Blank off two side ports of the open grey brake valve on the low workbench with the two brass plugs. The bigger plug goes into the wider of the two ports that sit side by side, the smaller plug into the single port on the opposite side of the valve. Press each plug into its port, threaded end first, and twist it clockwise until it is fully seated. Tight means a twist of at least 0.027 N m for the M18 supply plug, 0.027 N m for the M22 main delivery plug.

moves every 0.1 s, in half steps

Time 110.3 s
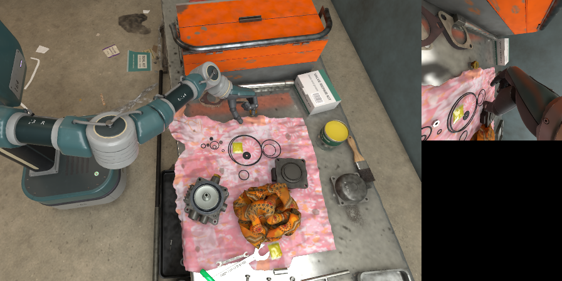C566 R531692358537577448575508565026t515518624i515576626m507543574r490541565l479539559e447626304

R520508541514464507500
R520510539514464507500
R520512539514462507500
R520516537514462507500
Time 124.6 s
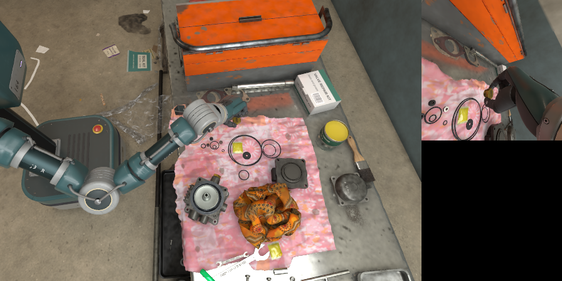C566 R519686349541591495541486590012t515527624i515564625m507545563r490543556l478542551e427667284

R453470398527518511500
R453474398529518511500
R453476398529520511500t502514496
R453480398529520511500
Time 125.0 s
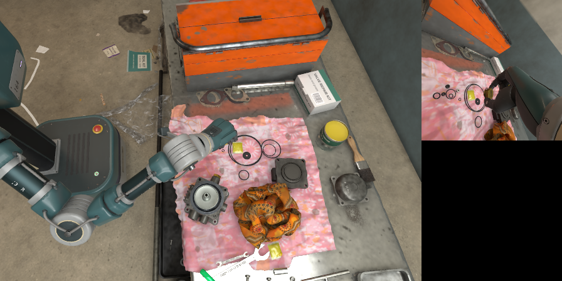C566 R509680328534594509554473579012t515527624i515564625m507545563r490543556l478542551e414669267

R455482398531520511500
R457486400531522511500
R458490404531522511500
R460492408531522511500
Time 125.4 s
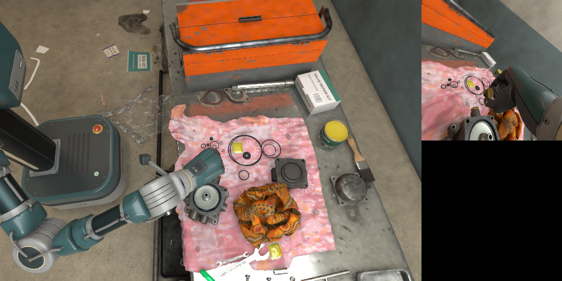C566 R500677307530592525568461562012t516527624i515564625m507545563r490543556l478542551e398668253

R462494414531520511500
R464498418531520513500
R466502421531522513500
R469504427531522511500
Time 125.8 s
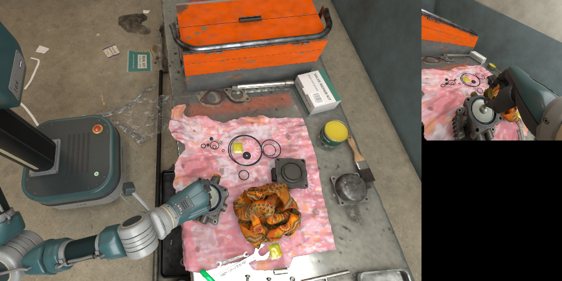C566 R493676291527588540578456543012t516527624i515564625m507545563r490543556l478542551e383668246

R471508433531522511500
R473510437531520511500
R473512441531520511500e465532516
R475514445531522513500e467532520
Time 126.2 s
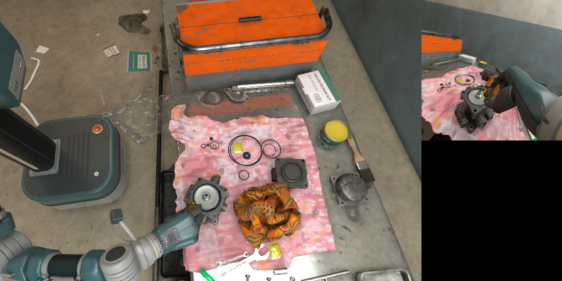C566 R487678276529577556588455517012t516527624i515564625m507545563r490543556l478542551e374673247

R478518451531522513500
R480520457531522511500
R482524461531522511500
R484528467531520511500
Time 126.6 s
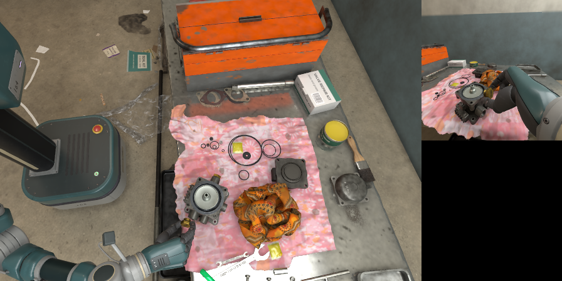C566 R483682267533566568592462492012t516527624i515564625m507545563r490543556l478542551e367678251

R487532473531520511500
R489538478531522511500
R491544484531522511500
R496550496524518509500
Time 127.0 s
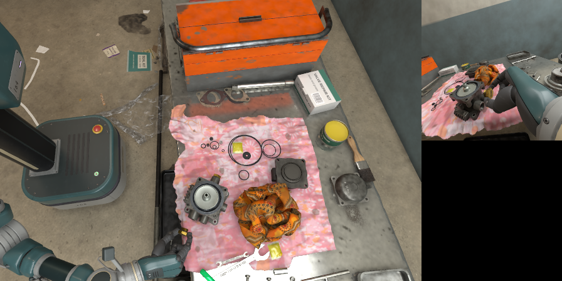C566 R481690262539552576592474470012t516527624i515564625m507545563r490543556l478542551e362683256

R500558506514512505500
R505556514506506504500
R505542516
R505524514500500500500
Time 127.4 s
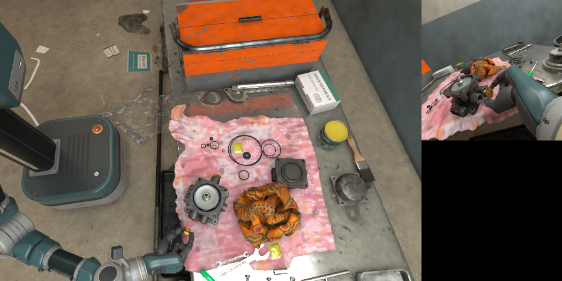C566 R482701264542548577591479463012t516527624i515564625m507545563r490543556l478542551e362688262

R500510508
R500502502
R498498500
hold
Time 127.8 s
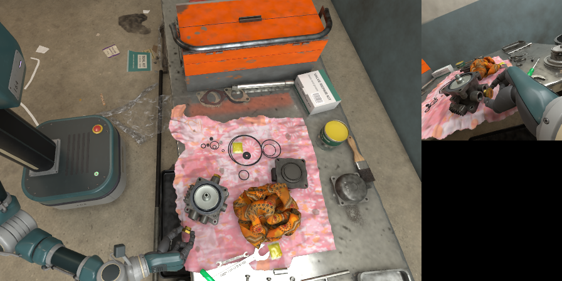C566 R482702265542548577591479463012t516527624i515564625m507545563r490543556l478542551e363689263

hold
hold
R500496502
hold
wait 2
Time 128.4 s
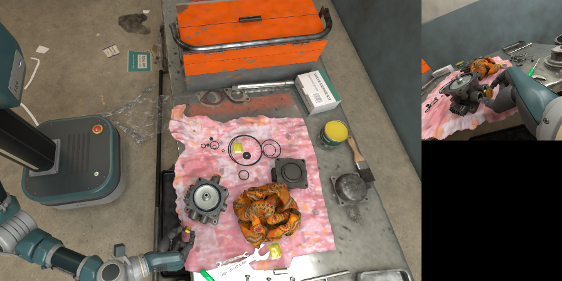C566 R482702265542548577591479463012t516527624i515564625m507545563r490543556l478542551e363688263

R500504506
R502510510
R503514516502498500500
R503514518
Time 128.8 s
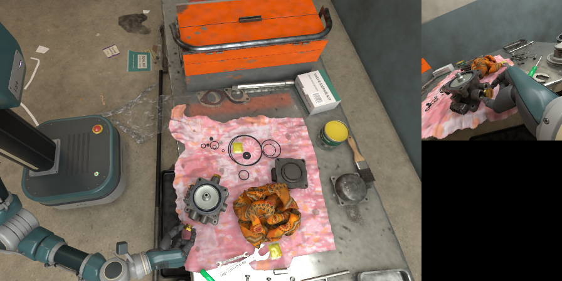C566 R483705267541547578591480464012t516527624i515564625m507545563r490543556l478542551e363689264

R503510518500498498500
R503506514
R502502510500498500500
R500500506
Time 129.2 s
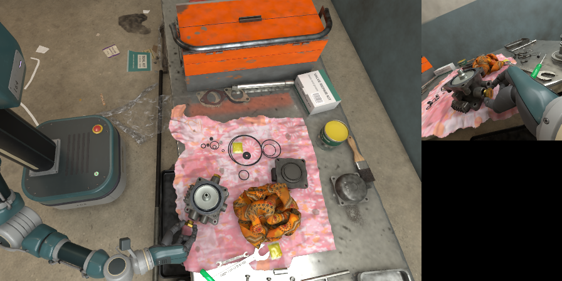C566 R484706270541547578591479465012t516527624i515564625m507545563r490543556l478542551e364691266

hold
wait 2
R500498502
R500498504
R500498506
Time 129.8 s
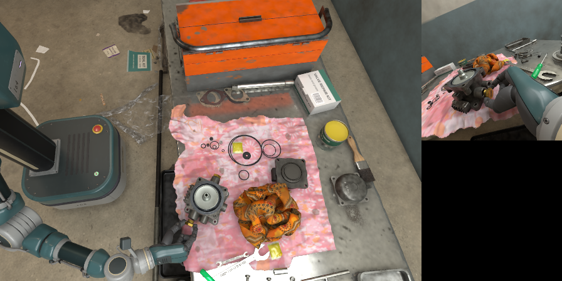C566 R484706270540547579591479465012t516527624i515564625m507545563r490543556l478542551e364691265

R500498506
R500498506
hold
R500496504
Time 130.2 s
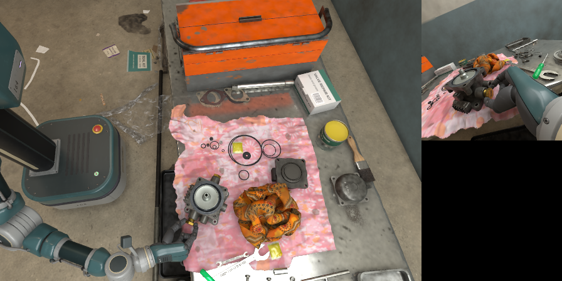C566 R484706271541547578591479465012t516528624i515564625m507545563r490543556l478542551e364691266

R500498506
R500498506502500504500
R500496504504500508500t500513496
R502496502507500518500e503478470
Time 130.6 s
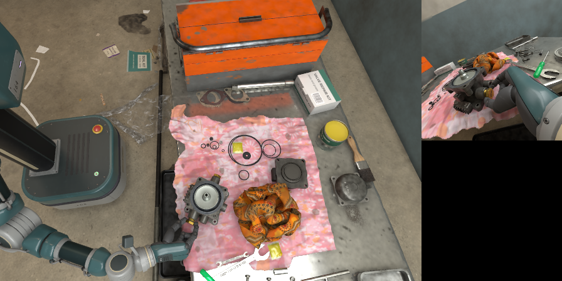C566 R485706272539547579592484464012t515527624i515564625m507545563r490543556l478542551e365690265

R502496502509500526500
R502498500511500528500
R502498500509500526500
R500498502505500516500
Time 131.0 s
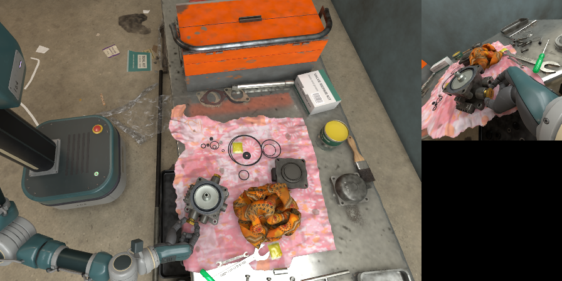C566 R485706271530548583593505464012t514527624i515564625m507545563r490543556l478542551e366684257

hold
R498498502
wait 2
R498498500
R498498498
R498498498
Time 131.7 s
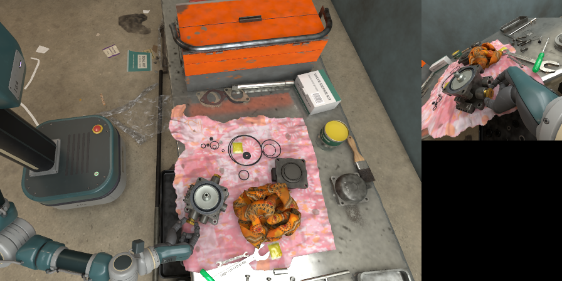C566 R485706271529548583593505464012t515527624i515564625m507545563r490543556l478542551e367683256

R498496498
R498496498
hold
Rt502514497i502488497
hold
Rt500504499i500496499m500500501
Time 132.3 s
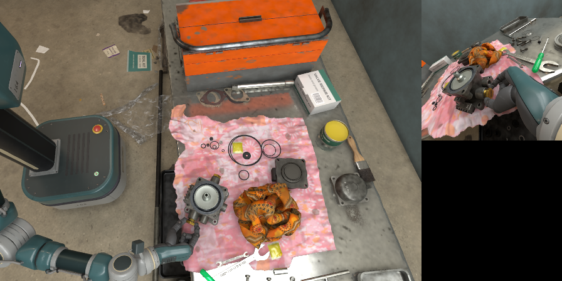C566 R485706271529548583593505464013t515527624i515564625m507545563r490543556l478542551e367683256

Rt500498499i500502499m500500502r500500501l500500501
Rt499495500i500504500r500499502l500499502
R498498500t496497500i505503500m500500502r500499503
Rt489500500i510500500m500500502l501499502
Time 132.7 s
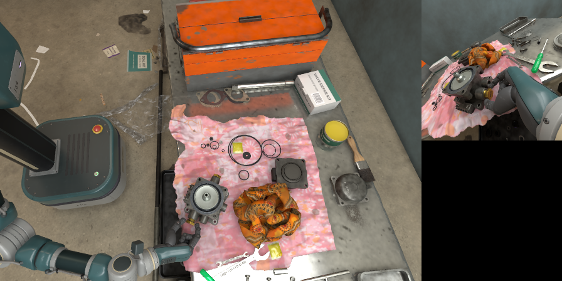C566 R485706271530548583593505464018t512523624i518568625m507545565r490542558l478541553e367683256

Rt486505500i514495500m500500502r500500502
Rt487508500i512493500m500500502l501500502
Rt494508500i506493500r500500501
Rt501508500i499493499m500500502r500500501
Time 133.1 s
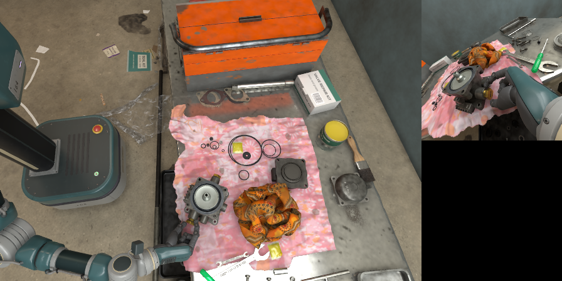C566 R485706271529548583593505464008t498530624i532561625m507545567r490542560l478540555e367683256

Rt505507500i495492499
Rt506505500r500500501
Rt506503500i496496499
Rt507502500i496497499
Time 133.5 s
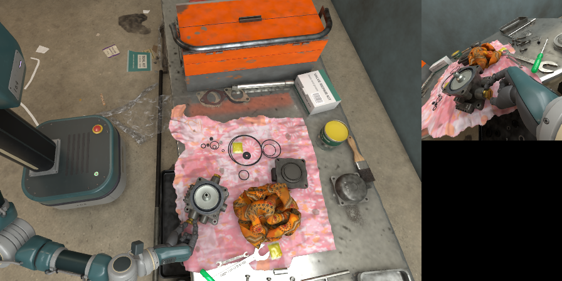C566 R484706271529548583593505464003t500534624i528558626m507545569r490542561l478541555e367683256

Rt508501499i495498498l500500501
Rt509500499i494498498
R498500502t509500499i493498498
Rt508499500i493500499m500500501
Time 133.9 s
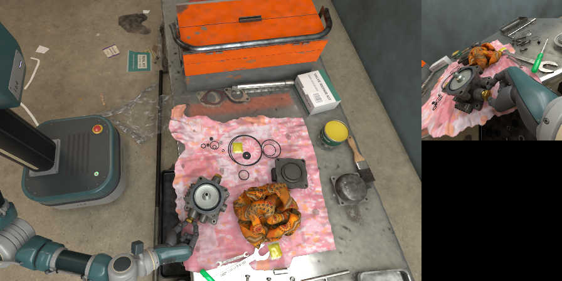C566 R484706271529548583593505464004t507533623i522559624m507545569r490542561l478540556e367683256

Rt509500500i494499500
R500498502t508502500
Rt505502499r500500501
Rt503499500i499501500
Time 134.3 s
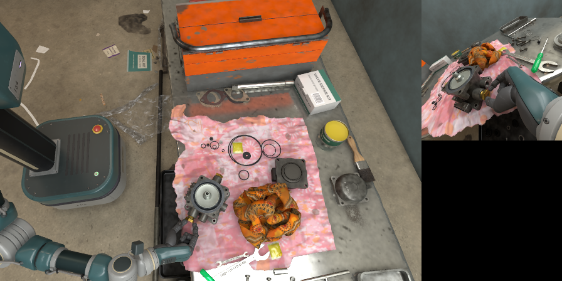C566 R484706271529548583593505464008t513530623i516560625m507545570r490542562l478540556e367683256

Rt503495500i499506500
Rt503493500i498509500
Ri499507500
Rt501496500
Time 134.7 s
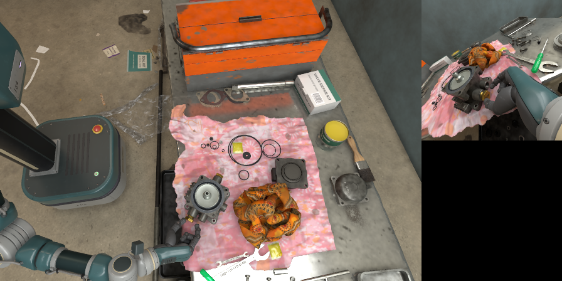C566 R485706271529548583593505464017t515525623i515568625m507545570r490542562l478541556e367683256

Rt500498501
Ri501500500
Rt500501500i500501500
Rt500501500m500499503r500500502l500499501
Rt501500501m499499504l501498503
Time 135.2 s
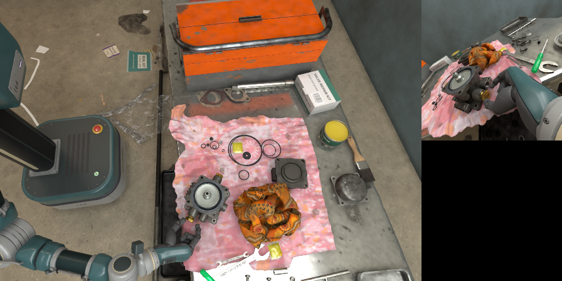C566 R485706271529548583593505464018t514524623i515569625m507544572r490542563l478540557e367683256

Rr500500502
Rr500499501l500500502
Rm500500501r500499501l500500501
R498500504500502500500t501497500i500503500r500499501
R490502506498514496500t501496500r500499501
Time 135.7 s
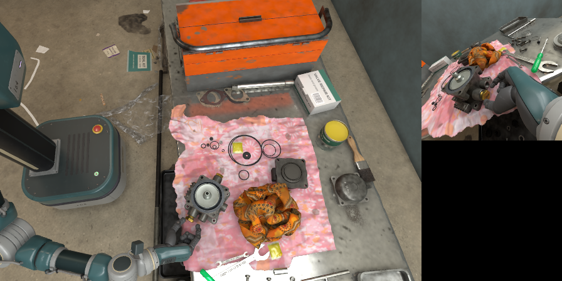C566 R484706271531548582593505463021t515522624i515571625m506544574r490541565l478539559e366683256

R485502513496526492500
R489498515496522492500
R499496514
Rt500501500
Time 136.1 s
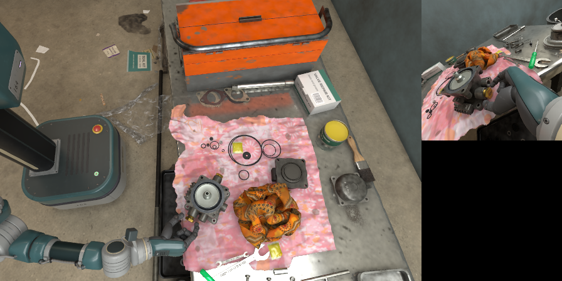C566 R483706273542548577588500452024t516520624i515573625m506544574r490540566l478539560e359685258

hold
R500498502
hold
Rt499503500i500499500
Rt499505500i500496500
hold
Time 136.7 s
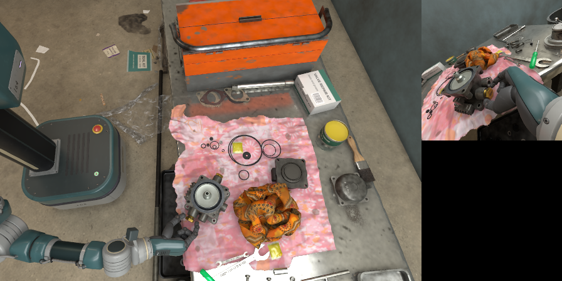C566 R484706274542548577588501452018t515524624i515571625m506544574r490540566l478539560e360685258

R498498500t500504500i500496500
Rt500504500i500496500
Rt500504500i500496500
Rt500499500i500496500
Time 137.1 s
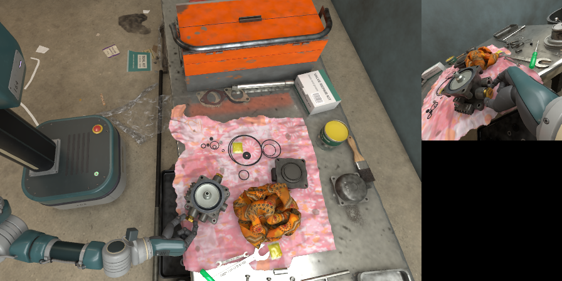C566 R484706273542548577588501452014t515527625i515567625m506544574r490540566l478539560e360685258

Rt500503499i500499499
Rt501506499i501497499m500500498r500501498l500501498
Rm500500497r500500497l501500497
Rm500500497r500500497l501500497
Rt500504499m500500497r500500497l501501498
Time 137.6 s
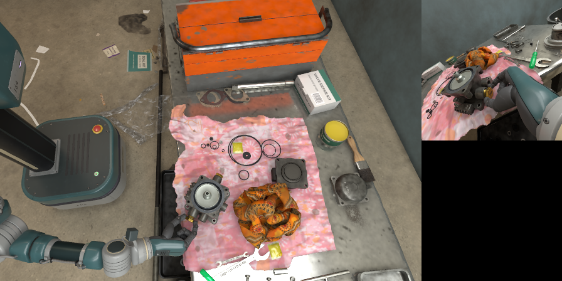C566 R483706273542548577588501452013t515528625i516567625m506544571r490540563l479539557e360685258

Rm500500497
Rr500501498l500501499
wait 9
Rt500501499i500499499m500500501r500500501l500500501
Rt500496500i500504500m500500503r500500502l500500502
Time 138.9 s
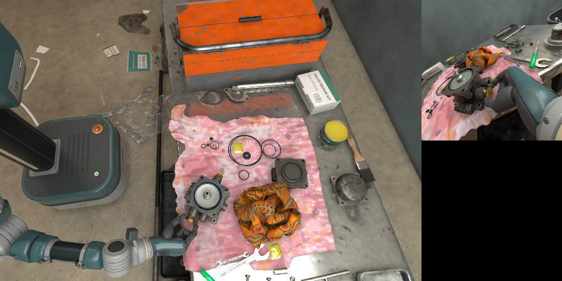C566 R484706273542548577588501452014t515527624i516567625m506544569r490541561l479540556e360685258

Rt498496500i502505500r500500503
Rt492498500i507503500m500500503r500500503l500500502
Rt487503500i513497500l500500502
Rt485507500i514493500m500501502r500500502
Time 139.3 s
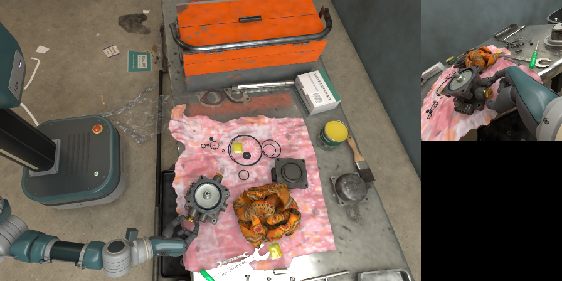C566 R484706273542548577588501452016t504526624i527569625m506544573r490541564l478540558e360685258

Rt490509500i510492500m500501502l501500502
Rt497508500i502493500
Rt504508500i497493499r500500501
Rt506507500i495493499m500500501
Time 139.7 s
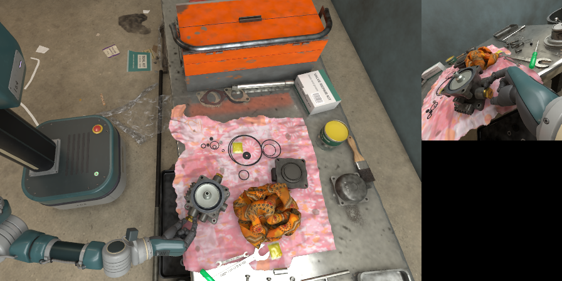C566 R484706273542548577588501452004t498534625i531560625m506545574r490541566l479540560e360685258

Rt506504500r500500501
Rt507503500i496497499l500500501
Rt508502500i495498499m500500501
Rt509502500i494498499
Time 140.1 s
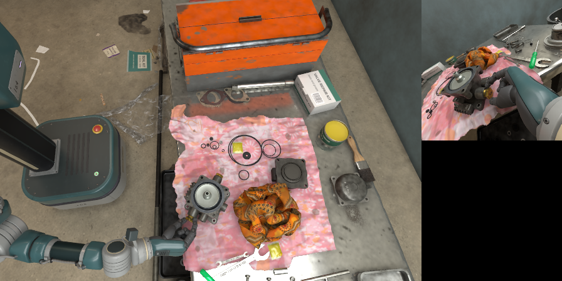C566 R483706273542548577588501452006t500533624i529562625m506545575r490541567l479540561e360685258

Rt510502499i493498498
Rt512502499i493498498
Rt512503499i493497499
Rt510504499i494496499r500500501
